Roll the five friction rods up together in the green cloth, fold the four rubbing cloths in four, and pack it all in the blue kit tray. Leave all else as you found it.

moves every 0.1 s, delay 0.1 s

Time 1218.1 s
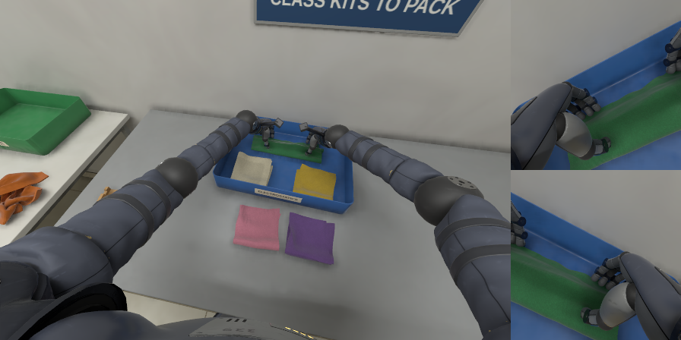C552 R554652397478597514524492597045t515516624i521576625m504576625r488577622l472579609e588584295 L515653407525597501476507403044t515483624i521424626m504424626r487423622l472421609e457594315 E510552

R501499501 L501499500
R501495501 L501494500
R501489500500501499500 L500487501501500500500
R500483500 L499482500
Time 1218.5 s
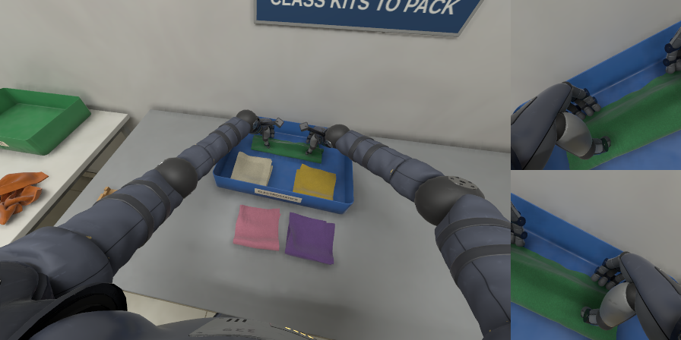C552 R554651397478597514524492597044t515517624i521576625m504576625r488577622l472579609e589583295 L515651406525597501476507403044t515482624i521424626m504424626r487423622l472421609e455594314 E510552

R500480499 L499480499t500501500
R500479499 L500480499
R500479498 L500479498501500500500
R500480497501500500500 L499480498
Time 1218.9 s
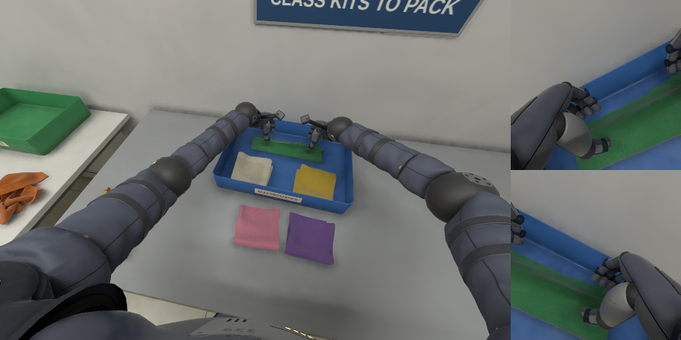C552 R554642397479597514525492597044t515517624i521576625m504576625r488577622l472579609e593579295 L515642406525597502476508403044t515483624i521424626m504424626r487423622l472421609e451594315 E510552

R499480497 L499480496501500499500
R499480496501500500500 L499479495502500499500
R499480494502500500500e512490497 L499481494
R498480493 L499481494501500500500
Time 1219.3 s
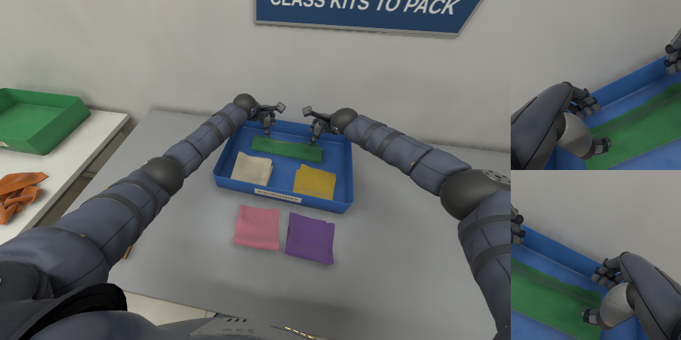C552 R554634395479597516525490596044t515517624i521576625m504576625r488577622l472579609e597576293 L514633405526597505476511403044t515483624i521424626m504424626r487423622l472421609e447594315 E510552

R499483494501499499500 L499483494501500500500
R499488496 L500488495
R500493497500500500500 L499494497
hold
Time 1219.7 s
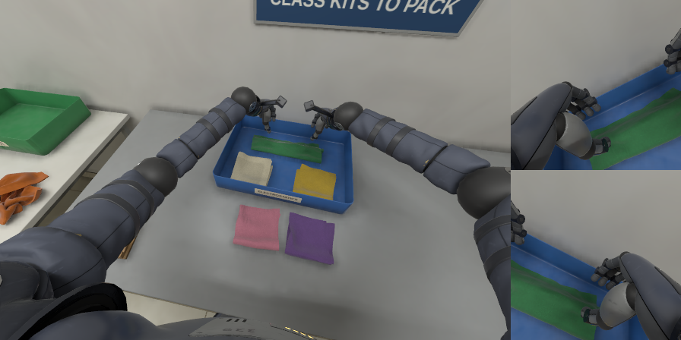C552 R554627393480596517524488596044t515517624i521576625m504576625r488577622l472579609e600573292 L514627403526596506476512404044t515483624i521424626m504424626r487423622l472421609e444594315 E510552

hold
L501500500
hold
hold
